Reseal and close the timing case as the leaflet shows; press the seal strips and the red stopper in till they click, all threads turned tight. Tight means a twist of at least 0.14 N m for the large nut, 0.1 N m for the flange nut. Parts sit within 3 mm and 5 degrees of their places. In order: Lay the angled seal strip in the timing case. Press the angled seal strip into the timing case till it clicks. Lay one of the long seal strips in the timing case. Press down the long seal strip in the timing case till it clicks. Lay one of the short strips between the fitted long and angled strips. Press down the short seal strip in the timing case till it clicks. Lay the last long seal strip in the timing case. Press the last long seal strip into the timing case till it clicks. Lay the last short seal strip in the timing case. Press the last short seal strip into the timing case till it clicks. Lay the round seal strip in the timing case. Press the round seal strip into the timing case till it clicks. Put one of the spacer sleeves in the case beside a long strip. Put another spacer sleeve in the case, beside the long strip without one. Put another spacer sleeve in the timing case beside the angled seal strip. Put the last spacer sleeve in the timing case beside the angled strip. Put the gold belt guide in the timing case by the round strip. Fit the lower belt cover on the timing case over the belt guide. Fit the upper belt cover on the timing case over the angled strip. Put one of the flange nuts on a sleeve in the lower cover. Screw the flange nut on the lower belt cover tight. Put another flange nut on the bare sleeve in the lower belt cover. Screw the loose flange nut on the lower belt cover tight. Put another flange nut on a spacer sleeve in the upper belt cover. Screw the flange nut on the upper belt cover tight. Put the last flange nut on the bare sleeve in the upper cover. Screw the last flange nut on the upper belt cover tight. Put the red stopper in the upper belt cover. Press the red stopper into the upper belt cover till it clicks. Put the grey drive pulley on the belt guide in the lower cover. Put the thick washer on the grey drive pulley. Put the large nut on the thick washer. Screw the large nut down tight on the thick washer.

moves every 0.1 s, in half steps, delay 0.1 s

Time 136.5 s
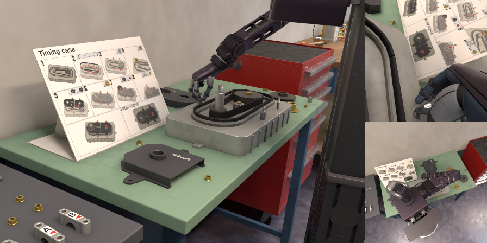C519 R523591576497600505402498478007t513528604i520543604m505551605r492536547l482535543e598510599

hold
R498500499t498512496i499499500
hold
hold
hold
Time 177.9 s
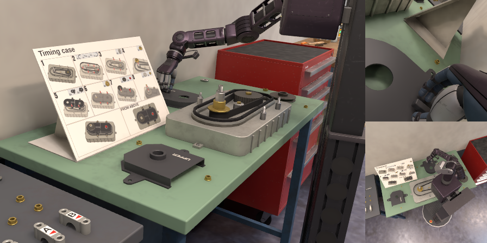C519 R494602639500600500448500415024t512521604i520558606m505557605r491534556l482533550e566541650

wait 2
Rt500505500i500494500m500495500
R501500498
Rt500505500i500493500m500494500
Rt500504500i500493500m500494500
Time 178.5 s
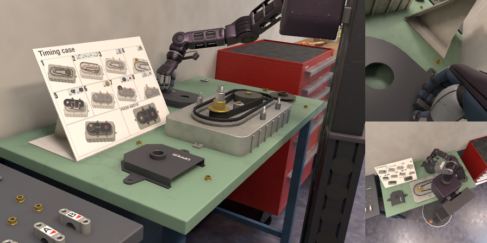C519 R494603639500600500448500415017t512524604i520553606m505554606r491534556l482533550e566541650

Rt500504500i500493500m500494500
Rt500504500i500499499m500494499
Rt500499500m500494499
Rt502518494i498489496m500492496r500500499l500500499
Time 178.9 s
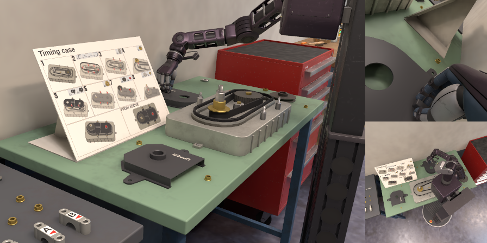C519 R494603639500600500448500415008t512527605i520548606m505548606r491534556l482533550e566541650

Rt505535481i496480491m499484490r500500497l500500498
Rt508545468i494475487m498479484
Rm498479485l501500498
R500486497i494475486r500500498l501501498
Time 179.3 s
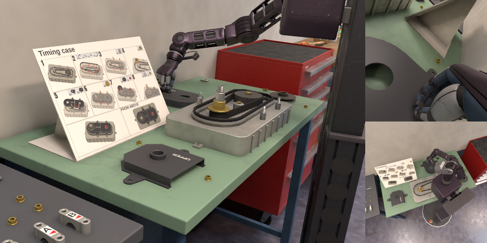C519 R494603639500600500448500415004t513530604i520546605m505546605r491534553l482533549e566541650

R503462497500502500500r500500498
R507442501500512500500r500500498l500500498
R516440506498526499500
R524446509498536499500t507542469r500500498l500500498
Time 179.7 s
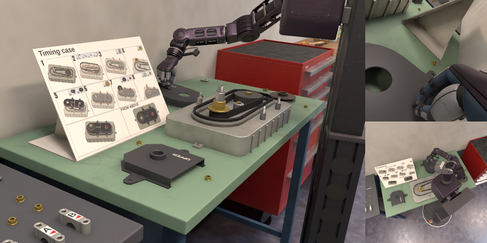C519 R494597639500600500446500416004t513530604i520546606m505546605r492534551l482534546e568540652

R527448512496540499500
R528450513496542499500i493474485r500501498l500501498e558478540
R528452513496542499500
R528452513496542499500
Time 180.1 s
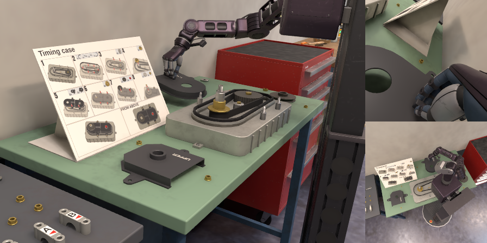C519 R499588642501600498427499432003t513530604i520546606m505546605r492534549l482534544e579537660

R529452512496542499500r500501499l500501499
R529452512496542499500
R531454513497540500500
R530454514497540500500
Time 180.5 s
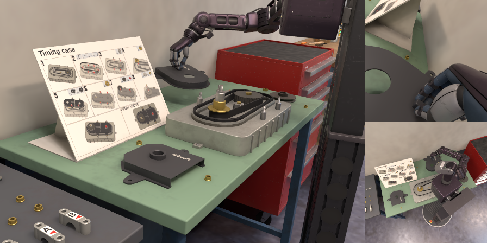C519 R504579644500600496411499454003t512530604i521546606m505546605r492535548l482535543e589532666

R531452513497542500500t508542470r500501499
R529452512496542499500
R529452512494542501500
R528454513496542502500
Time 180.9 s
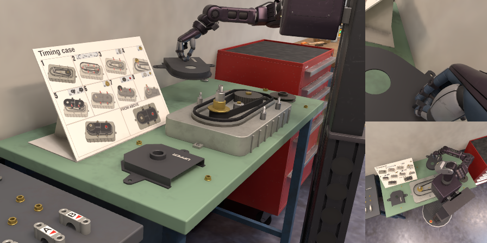C519 R509571647499600495402498479003t513530604i521546606m505546605r492536547l482535543e597526669

R531456513497542500500
R531454513497542500500
R531454513497542500500
R529458512496538502500i493474484m498479486
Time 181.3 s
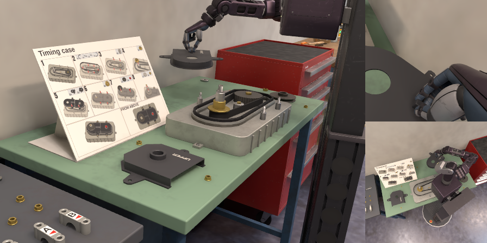C519 R515562650496600493400497506003t513530604i521546606m505546605r492536547l482535543e604520672

R527466512497534500500
R519476508497524500500
R510486503
R503494500500504500500
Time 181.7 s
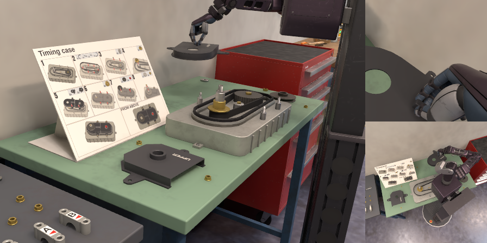C519 R520556653494600493404496528003t513530604i520546606m505546605r492536547l482535543e608514673

hold
R500500497
B499501500
B497505500
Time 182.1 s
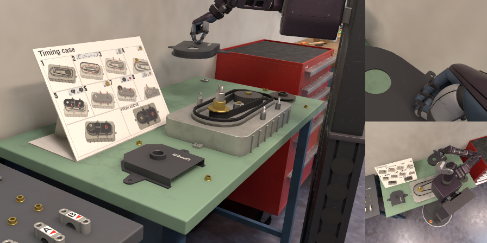C519 R520555653494600493405496530003t513530604i520546606m505546605r492536547l482535543e609513673

Ri493473483m498479487 B493513500
R501496493 B488522500
B483532500
B479541499
